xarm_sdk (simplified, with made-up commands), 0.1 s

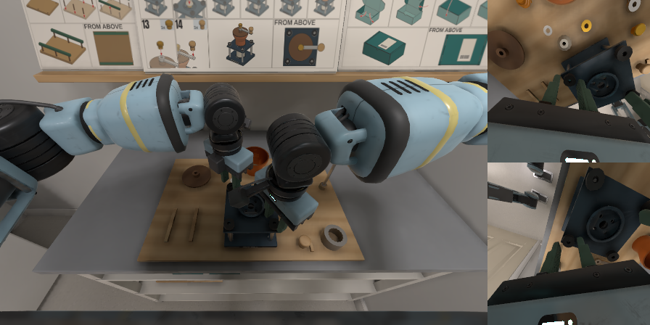R 355 -70 989, 0 0 -100, 83 56 0, 32. L 462 35 987, -1 -1 -100, -67 -74 1, 32. Base. Head 0 46. Camera 177 0 1350, 70 0 -72, 0 -100 0
right.set_servo_cartesian([355.4, -69.9, 988.7, -179.8, 0.1, 124.2])
right.set_gripper_position(246)
left.set_servo_cartesian([461.7, 34.9, 986.7, 179.4, -0.1, -42.4])
left.set_gripper_position(250)
base.move(0.0, 0.0, 0.0)
head.move(0.0, 45.7)

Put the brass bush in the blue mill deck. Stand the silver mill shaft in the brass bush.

right.set_servo_cartesian([369.5, -85.8, 1006.2, -179.9, 0.1, 136.8])
right.set_gripper_position(199)
left.set_servo_cartesian([473.4, 19.0, 994.3, 179.7, 0.3, -37.5])
left.set_gripper_position(281)
base.move(-0.1, -0.1, 0.0)
head.move(0.0, 45.6)
